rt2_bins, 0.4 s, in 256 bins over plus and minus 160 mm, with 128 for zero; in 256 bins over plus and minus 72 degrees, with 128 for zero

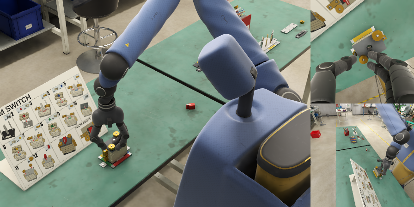R 516 130 100, -1 0 -100, -50 -87 0, 27, tips 0 -25 177, 15 24 178, -15 24 178. Base. Camera -477 835 1236, 57 -54 -62, -69 -73 0

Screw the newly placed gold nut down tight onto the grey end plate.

0 128 128 128 128 128 128 226 128 132 128 128 123 128 128 124 128 128 128 128
